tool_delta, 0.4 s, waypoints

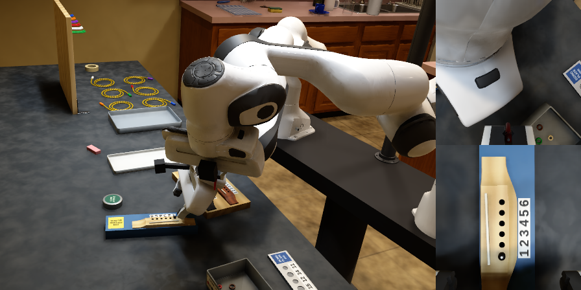R -42 615 899, -46 89 -9, -19 0 98, 80. L 35 474 807, 14 90 40, 96 -3 -28, 5. Camera 693, 4 45 89, 100 -8 0

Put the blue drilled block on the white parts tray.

R473499555500501499501 L500500500500500500495
